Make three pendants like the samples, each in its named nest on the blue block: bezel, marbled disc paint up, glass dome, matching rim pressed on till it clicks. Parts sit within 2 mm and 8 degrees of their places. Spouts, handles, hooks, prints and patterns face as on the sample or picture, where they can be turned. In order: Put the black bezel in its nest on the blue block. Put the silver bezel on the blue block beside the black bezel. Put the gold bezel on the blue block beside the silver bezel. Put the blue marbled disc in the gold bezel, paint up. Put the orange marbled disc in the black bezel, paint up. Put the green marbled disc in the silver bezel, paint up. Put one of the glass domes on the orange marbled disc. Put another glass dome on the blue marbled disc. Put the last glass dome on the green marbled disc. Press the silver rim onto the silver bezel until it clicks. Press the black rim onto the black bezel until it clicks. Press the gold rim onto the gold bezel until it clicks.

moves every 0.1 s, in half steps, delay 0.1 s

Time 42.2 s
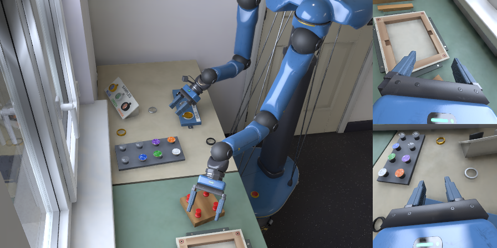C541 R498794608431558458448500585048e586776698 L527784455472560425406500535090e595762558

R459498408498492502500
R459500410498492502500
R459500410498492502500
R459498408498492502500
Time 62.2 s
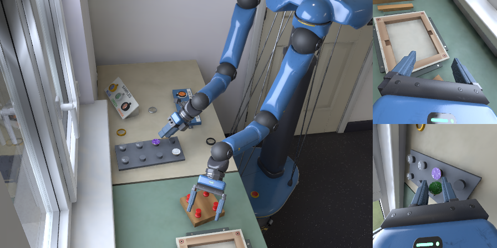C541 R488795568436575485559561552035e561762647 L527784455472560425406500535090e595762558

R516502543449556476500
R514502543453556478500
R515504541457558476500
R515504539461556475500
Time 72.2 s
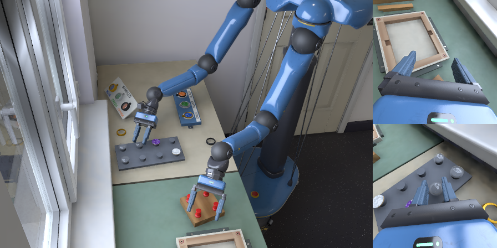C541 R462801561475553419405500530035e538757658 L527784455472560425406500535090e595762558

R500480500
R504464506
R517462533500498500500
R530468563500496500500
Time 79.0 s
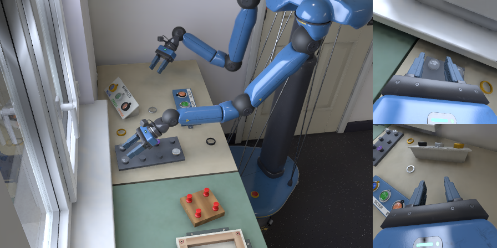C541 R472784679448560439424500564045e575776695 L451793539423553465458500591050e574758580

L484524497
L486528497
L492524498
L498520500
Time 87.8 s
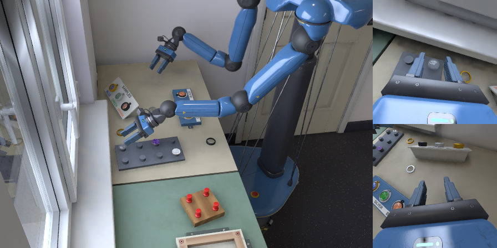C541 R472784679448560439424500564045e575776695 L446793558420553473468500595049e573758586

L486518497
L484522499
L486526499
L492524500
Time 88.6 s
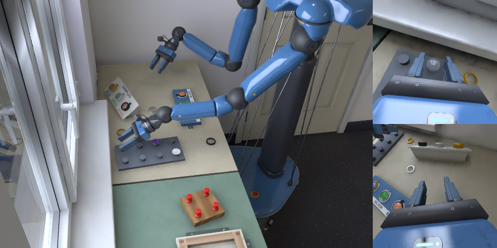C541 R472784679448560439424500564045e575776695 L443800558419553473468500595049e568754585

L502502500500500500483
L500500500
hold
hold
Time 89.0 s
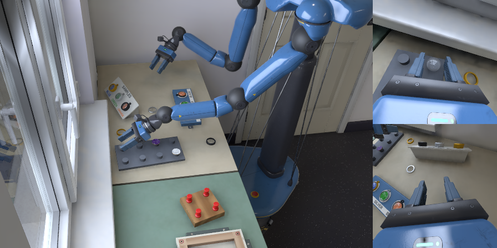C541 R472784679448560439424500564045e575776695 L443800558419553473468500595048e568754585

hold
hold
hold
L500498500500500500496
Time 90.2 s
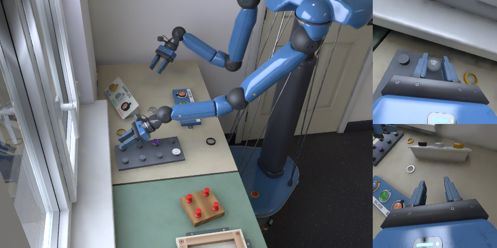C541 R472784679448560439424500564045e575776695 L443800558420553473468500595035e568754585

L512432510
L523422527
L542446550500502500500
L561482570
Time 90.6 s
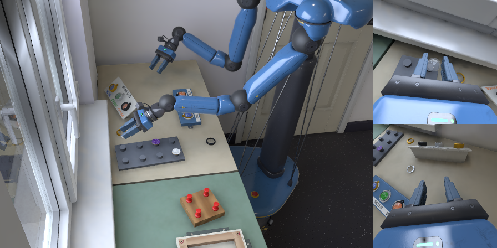C541 R472784679449560439424500564045e575776695 L446785562419553473469500595035e572757587

L569506581500502500500
L569512583500504500500
L569514583
L571514581500504500500
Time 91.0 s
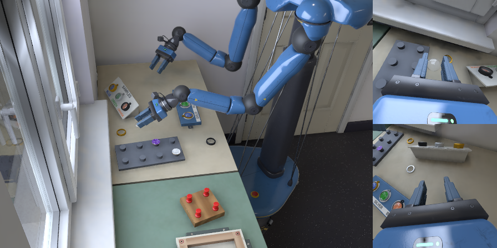C541 R472784679449560439424500564045e575776695 L462786579419553475471500596035e586767594

L571514583500506500500
L569514585500508500500
L569516585500514500500
L569514585500520500500
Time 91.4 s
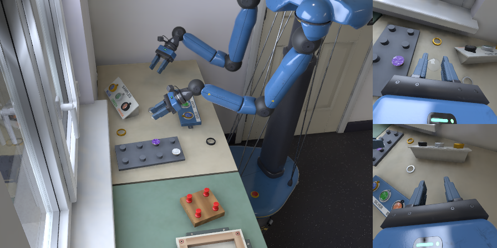C541 R472784679448560439424500564045e575776695 L477788598418553480476500597035e601773598

L569514587502524500500
L569514589502526500500
L569514587500528500500
L569514587500530500500
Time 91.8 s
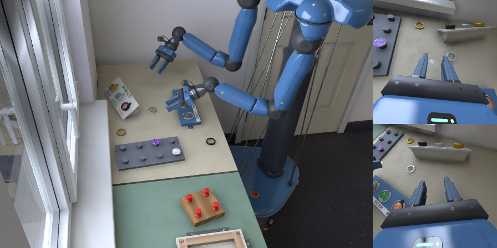C541 R472784679448560439424500564045e575776695 L493791617415553495494500600035e616776598

L569514587500530500500
L567514583500528500500
L554512566500522500500
L536508545500514500500
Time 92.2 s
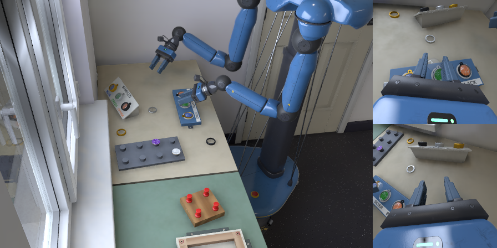C541 R472784679448560439424500564045e575776695 L508794635416553512515500599035e627777594

L517504525500508500500
hold
hold
hold
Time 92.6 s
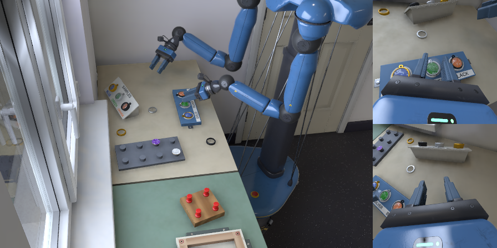C541 R472784679448560439424500564045e575776695 L511795639417553517520500598035e630776593

L500514500
L500530500
L500530498
L500522498500500500510
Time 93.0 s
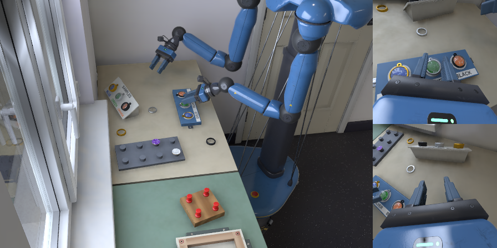C541 R472784679448560439424500564045e575776695 L511799639417553517520500598035e630776593

hold
L502502500
hold
hold
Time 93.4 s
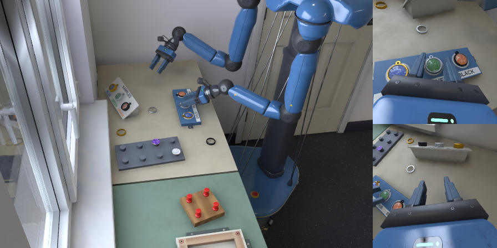C541 R472784679448560439424500564045e575776695 L511801639417553517520500598045e631776593

L500500500
hold
hold
L500480500
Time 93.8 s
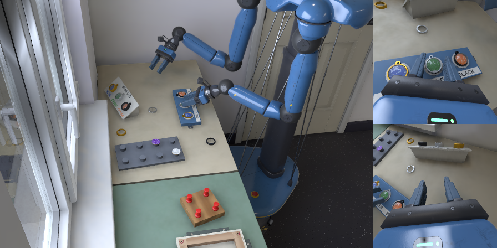C541 R472784679448560439424500564045e575776695 L511801639417553517520500598045e631776593

L494462498500500500512
L462466493500496498500
L426482485500494496500
L407500479500492496500
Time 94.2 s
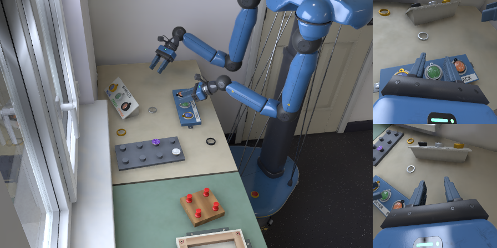C541 R472783679448560439424500564045e575776695 L505795638417554515518500598045e627777595

L399514476500492498500
L399518476500492498500
L407518477500492498500
L427514481498494498500
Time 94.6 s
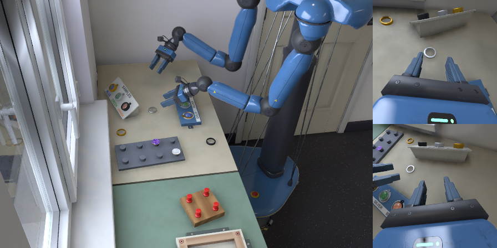C541 R472784679448560439424500565045e575776695 L483798633417555510512500599057e609775601

L450510488498496498500
L476504495
L494500498500498500500
hold
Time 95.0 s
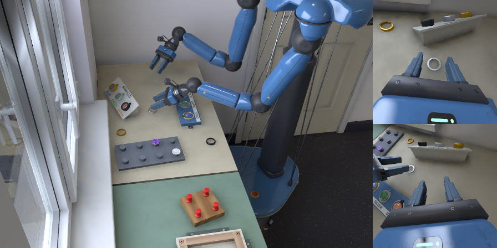C541 R472784679448560439424500564045e575776695 L473800631418557508510500600057e598771603

hold
L496510504
L490522506
L488528506
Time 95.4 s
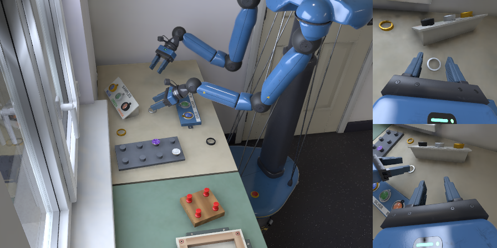C541 R472784679448560439424500564045e575776695 L473801631418556507509500600057e598771603

L488528506
L494526504
L498520502
L502510500
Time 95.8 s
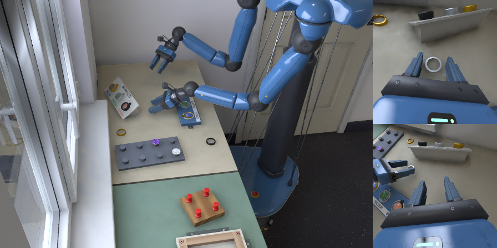C541 R472784679448560439424500564045e575776695 L471808632418556507509500600057e595770604

hold
hold
L500500500500500500460
L500500500500500500460
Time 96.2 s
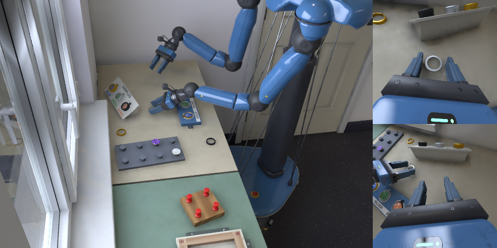C541 R472784679448560439424500564045e575776695 L471808632418556507509500600057e595770604

L500498500500500500460
L500498500500500500460
L500500500500500500460
L500500500500500500490
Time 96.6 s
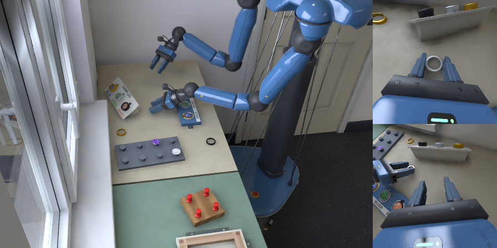C541 R472784679448560439424500564045e575776695 L471808632418556507509500600043e595770604

L500498500500500500490
L500498500500500500490
hold
hold
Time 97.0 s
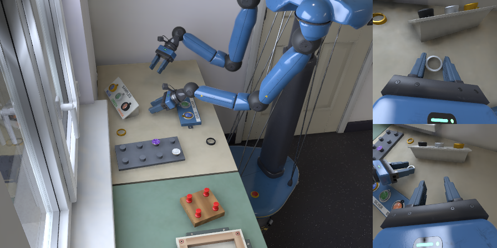C541 R472784679448560439424500564045e575776695 L471808632418556507509500600043e595770604

hold
hold
hold
L500484500
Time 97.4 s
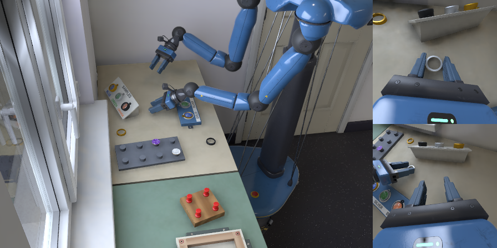C541 R472784679448560439424500564045e575776695 L471808632418556507509500600043e595770604

L504466500
L520448503500502500500
L540438507500504500500
L566458512500504500500
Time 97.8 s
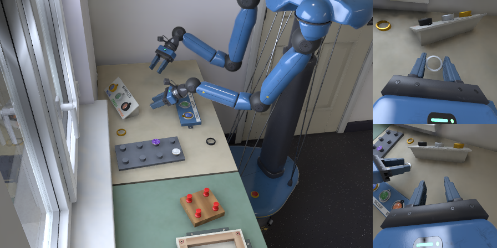C541 R472784679449560439424500564045e575776695 L474799632418556508510500599043e597771604

L586482515500506500500
L593496517500508500500
L593498517500508500500
L593500515500506500500
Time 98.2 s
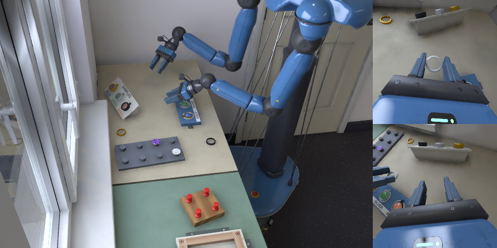C541 R472784679448560439424500564045e575776695 L493795636418557512515500599043e612775600

L588500515500506500500
L568502512500506500500
L544502510
L522500505
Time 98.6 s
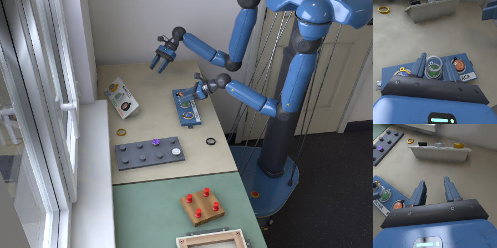C541 R472784679448560439424500564045e575776695 L509795639419556516519500598043e626777595

hold
hold
hold
L500512500
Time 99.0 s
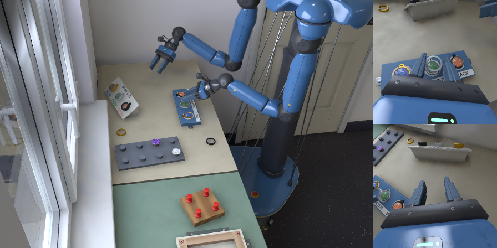C541 R472784679448560439424500564045e575776695 L511795639419556516519500598043e628777594

L500524500
L500528500
L500526500
L502522500
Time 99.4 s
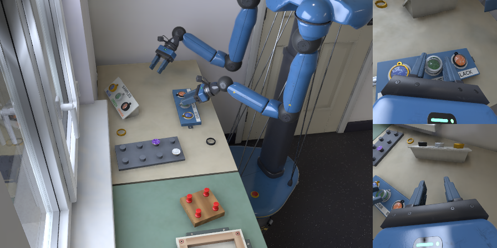C541 R472784679448560439424500564045e575776695 L511800639419556516519500598043e629777594

L502520500
L502524500
L502532498
L502532498
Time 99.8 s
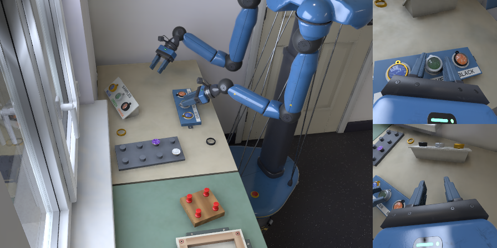C541 R473783679448560439424500564045e575776695 L511801639417554516519500598043e630776593

hold
hold
hold
L500524498
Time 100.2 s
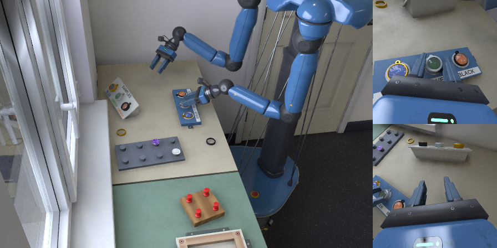C541 R473784679448560439424500564045e575776695 L511801639417553516519500598043e630776593

L500518498
L500512500
L498506500500500494510
L498504500
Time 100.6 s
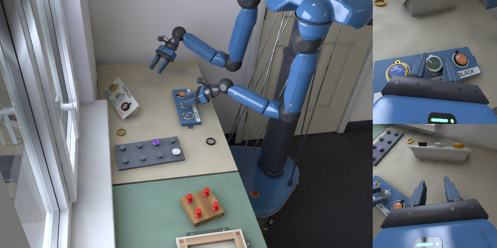C541 R472784679448560439424500564045e575776695 L511801639418555516519500598043e630777593

hold
hold
hold
hold
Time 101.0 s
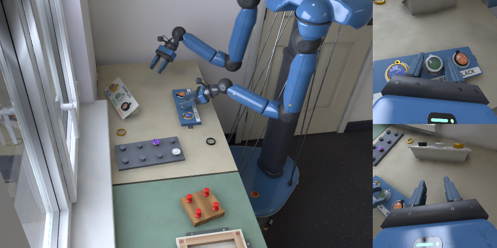C541 R472784679448560439424500564045e575776695 L511802639419556516519500598053e629777593

L502480500
L500464492500498500504
L497464462500480498500
L497472428498460498500
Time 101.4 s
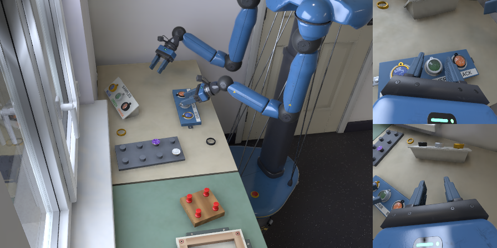C541 R472784679448560439424500564045e575776695 L511797637419556514517500599053e629777594

L498488404498448498500
L498502390500442496500
L504510386502436496500
L514512388500434498500
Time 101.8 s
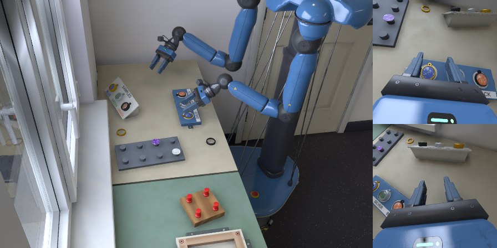C541 R472784679448560439424500564045e575776695 L510795616421559481477500597057e628777594

L536510395500432498500
L558510404500432496500
L577512417500436496500
L591512429502438498500
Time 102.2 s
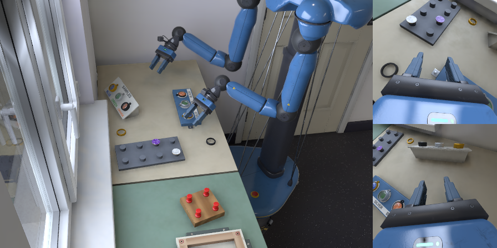C541 R472784679448560439424500564045e575776695 L520797594441561447433500574057e627777595

L594510437502440498500
L588508443502444498500
L570508455500456498500
L547506470500470498500
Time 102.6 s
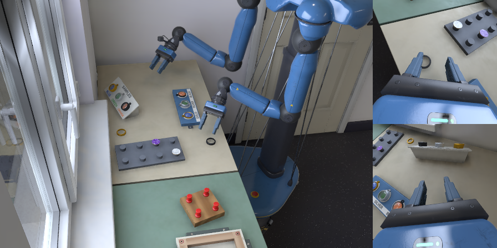C541 R472784679448560439424500564045e575776695 L539799580469562428408499540057e630776593

L525502485500484500500
L508500496500494500500
hold
hold
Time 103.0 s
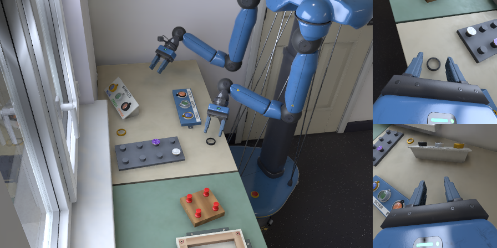C541 R472784679448560439424500564045e575776695 L544800578476562426405500530057e631776593

L500500500
hold
L500506496
L496516492
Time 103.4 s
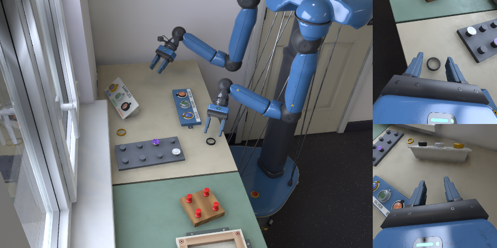C541 R472784679448560439424500564045e575776695 L544800578476562426405500530057e631776593

L494524490
L494528490
L496526494
L500522498
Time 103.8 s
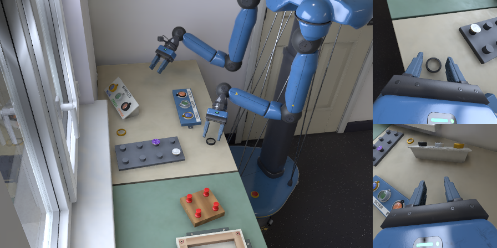C541 R472784679448560439424500564045e575776695 L543806575477562425405500530057e631776593

L500516500
hold
L500500500
L500498500500500500460
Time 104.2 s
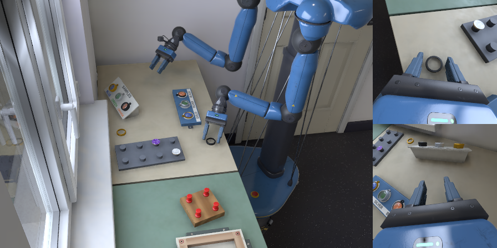C541 R472784679448560439424500564045e575776695 L542808575476562425405500530057e632776593

L500500500500500500460
L500500500500500500460
hold
hold
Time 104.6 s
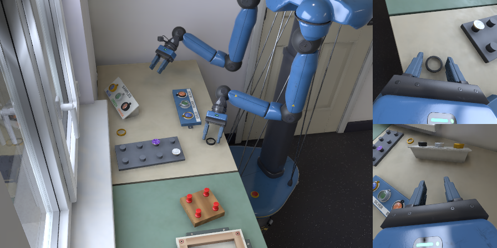C541 R472784679448560439424500564045e575776695 L542808575477562425405500530054e632776593

L500500500500500500460
L500500500500500500490
L500500500500500500490
L500500500500500500490
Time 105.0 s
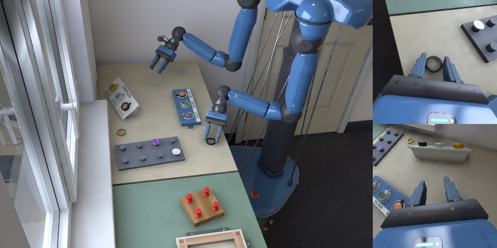C541 R472784679448560439424500564045e575776695 L542808575477562425405500530043e632776593

hold
hold
hold
hold
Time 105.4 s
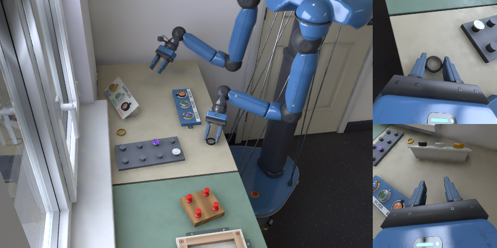C541 R472784679448560439424500564045e575776695 L542808575477562425405500530043e632776593

L500480500
L500458502502498500500
L495444514514490505500
L491444528528482509500
